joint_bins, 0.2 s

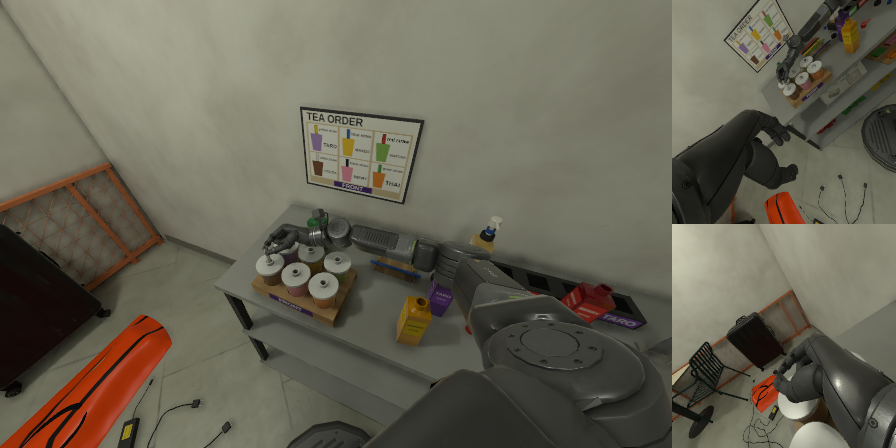R joints 47 43 -61 82 126 -23 7, 560 -98 178, -4 93 -36, 100 5 2, 0, tips 16 37 124, 17 58 125, 7 45 64, -10 42 57, -22 41 52. L joints 56 77 -24 114 112 -87 -21, 350 314 379, 0 0 -100, -50 87 -1, 37, tips 15 -20 124, 24 -73 125, 7 -73 125, -10 -40 66, -22 -39 60. Torso joints 361. Base. Head -30 40. Camera 68 -42 662, 66 -38 -65, -50 -87 0

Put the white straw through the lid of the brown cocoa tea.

128 128 128 128 128 128 128 2 128 124 129 128 132 129 128 128 128 128 128 128 128 128 128 128 128 128 128 128 128 128 99 128 128 128 128 128 128 128 128 128 128 128 128 128 128 128 128 128 128 128 128 128
